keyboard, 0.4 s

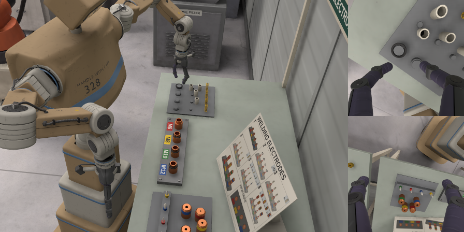R -167 969 726, 0 100 0, -12 0 99, 126, tips 0 -74 146, 0 74 147. L 72 1162 1617, 0 100 0, 60 0 -80, 47, tips 0 32 146, 0 -32 147. Base. Camera 1245, 2 66 75, 100 -4 0

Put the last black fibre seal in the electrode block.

L> d1 f7 w17
